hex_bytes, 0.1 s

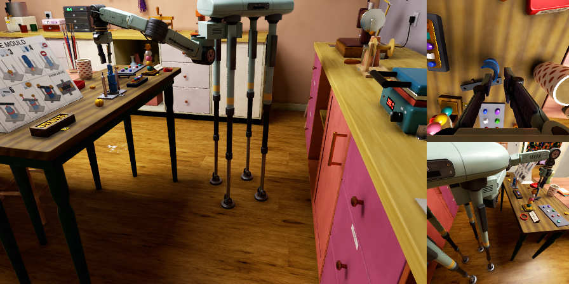R -592 303 1682, 0 100 0, -99 0 12, 24. Base. Camera 1285, 0 43 90, 100 1 0

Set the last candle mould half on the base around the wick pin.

8027F9848800800800CCC800800800
